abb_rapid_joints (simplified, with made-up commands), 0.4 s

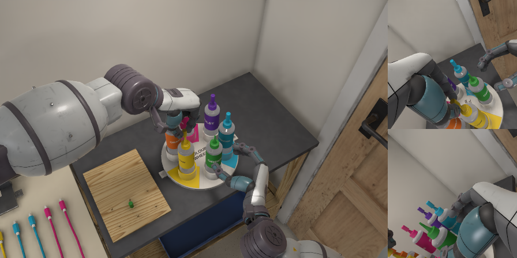R joints 23 16 -50 126 -56 -70 142, 579 45 962, 83 51 -20, 52 -85 0, 63, tips 21 16 153, 34 99 154, 9 99 154. L joints 123 59 -109 115 96 -43 -5, 643 156 1046, -1 -1 -100, -52 85 0, 0, tips 22 -42 153, 25 -70 155, 9 -55 79. Torso joints 494. Base. Camera 129 215 1757, 58 -10 -81, -18 -98 -1
T_ROB_R: MoveAbsJ [23.3,15.8,-50.4,126.1,-56.0,-69.9,142.4], v10, fine, tool0;
T_ROB_R: g_MoveTo 62.7;
T_ROB_R: Set_thumb [21.0,16.2,153.1];
T_ROB_R: Set_index [33.7,99.2,154.0];
T_ROB_R: Set_middle [9.3,99.4,154.1];
T_ROB_L: MoveAbsJ [123.2,58.9,-109.2,115.3,96.1,-42.6,-5.5], v10, fine, tool0;
T_ROB_L: g_MoveTo 0.3;
T_ROB_L: Set_thumb [21.6,-42.1,152.8];
T_ROB_L: Set_index [24.9,-70.1,154.7];
T_ROB_L: Set_middle [8.8,-55.4,78.8];
Set_torso [494.3];
Set_base [0.0,0.0,0.0];

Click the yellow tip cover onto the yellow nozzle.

T_ROB_R: g_MoveTo 62.8;
T_ROB_R: Set_thumb [20.9,15.8,153.2];
T_ROB_R: Set_middle [9.2,100.1,154.1];
T_ROB_L: MoveAbsJ [121.7,58.8,-109.5,115.3,94.4,-41.4,-4.9], v50, fine, tool0;
T_ROB_L: g_MoveTo 0.0;
T_ROB_L: Set_thumb [23.6,-51.1,150.8];
T_ROB_L: Set_index [25.9,-62.1,152.7];
T_ROB_L: Set_middle [8.8,-54.6,79.3];
Set_base [0.0,-0.1,0.0];
